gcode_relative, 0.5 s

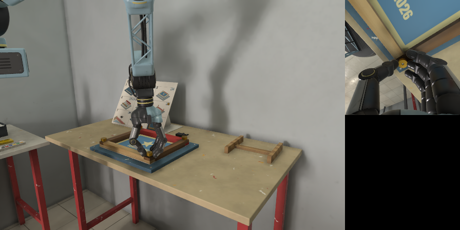R 534 -120 67, 2 -2 -100, 97 -25 2, 21, tips 0 -22 175, 30 18 177, 0 22 178, -30 18 177. Camera 169 -948 433, 48 84 -25, 86 -50 -2

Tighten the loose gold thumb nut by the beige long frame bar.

G91 G1 X1.1 Y1.3 Z-0.2 A0.0 B-0.2 C-44.9 S4.7
M100 (thumb) 0.0 3.6 -0.8
M100 (index) 0.0 -2.4 -0.5
M100 (middle) 0.0 -3.9 -0.7
M100 (ring) 0.0 -2.4 -0.5
